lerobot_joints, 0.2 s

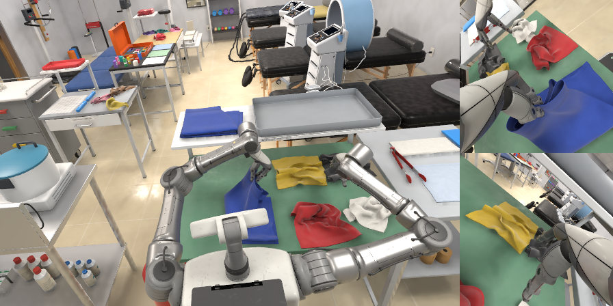R joints 21 89 -1 120 75 -73 37, 578 -485 132, 8 0 -100, 100 1 8, 104, tips 9 -10 133, 25 113 135, 7 113 136, -11 113 132. L joints 97 21 -52 87 99 -98 -3, 561 -110 173, 0 40 -92, 2 92 40, 0, tips 16 -38 135, 25 -53 135, 4 -52 136, -11 -51 132. Torso joints 462. Base. Camera -443 -31 1028, 82 2 -57, -5 -99 -10
{"right_j1.pos": 21.4, "right_j2.pos": 88.9, "right_j3.pos": -1.0, "right_j4.pos": 119.7, "right_j5.pos": 74.8, "right_j6.pos": -72.9, "right_j7.pos": 37.2, "right_grip.pos": 100, "right_thumb_x.pos": 8.7, "right_thumb_y.pos": -10.1, "right_thumb_z.pos": 133.0, "right_index_x.pos": 25.0, "right_index_y.pos": 112.6, "right_index_z.pos": 134.8, "right_middle_x.pos": 6.7, "right_middle_y.pos": 112.8, "right_middle_z.pos": 135.6, "right_ring_x.pos": -11.5, "right_ring_y.pos": 113.0, "right_ring_z.pos": 131.8, "left_j1.pos": 97.5, "left_j2.pos": 21.1, "left_j3.pos": -51.6, "left_j4.pos": 86.8, "left_j5.pos": 98.5, "left_j6.pos": -98.0, "left_j7.pos": -2.7, "left_grip.pos": 0, "left_thumb_x.pos": 16.4, "left_thumb_y.pos": -38.4, "left_thumb_z.pos": 135.2, "left_index_x.pos": 25.3, "left_index_y.pos": -52.6, "left_index_z.pos": 135.3, "left_middle_x.pos": 3.7, "left_middle_y.pos": -52.1, "left_middle_z.pos": 135.6, "left_ring_x.pos": -11.4, "left_ring_y.pos": -51.2, "left_ring_z.pos": 131.7, "t1.pos": 461.6, "forward.pos": 0.0, "left.pos": 0.0, "turn_left.pos": 0.0}

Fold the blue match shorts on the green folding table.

{"right_j1.pos": 21.4, "right_j2.pos": 88.9, "right_j3.pos": -0.9, "right_j4.pos": 119.7, "right_j5.pos": 74.8, "right_j6.pos": -72.9, "right_j7.pos": 37.2, "right_grip.pos": 100, "right_thumb_x.pos": 8.9, "right_thumb_y.pos": -10.2, "right_thumb_z.pos": 133.2, "right_index_x.pos": 25.0, "right_index_y.pos": 112.3, "right_index_z.pos": 135.0, "right_middle_x.pos": 7.1, "right_middle_y.pos": 112.2, "right_middle_z.pos": 135.3, "right_ring_x.pos": -11.5, "right_ring_y.pos": 113.1, "right_ring_z.pos": 131.7, "left_j1.pos": 98.4, "left_j2.pos": 16.8, "left_j3.pos": -54.5, "left_j4.pos": 83.6, "left_j5.pos": 96.1, "left_j6.pos": -97.9, "left_j7.pos": -2.6, "left_grip.pos": 0, "left_thumb_x.pos": 22.0, "left_thumb_y.pos": -78.8, "left_thumb_z.pos": 114.9, "left_index_x.pos": 18.8, "left_index_y.pos": -31.4, "left_index_z.pos": 124.5, "left_middle_x.pos": 5.7, "left_middle_y.pos": -41.0, "left_middle_z.pos": 129.4, "left_ring_x.pos": -11.4, "left_ring_y.pos": -51.2, "left_ring_z.pos": 131.7, "t1.pos": 461.6, "forward.pos": 0.1, "left.pos": 0.0, "turn_left.pos": 0.0}
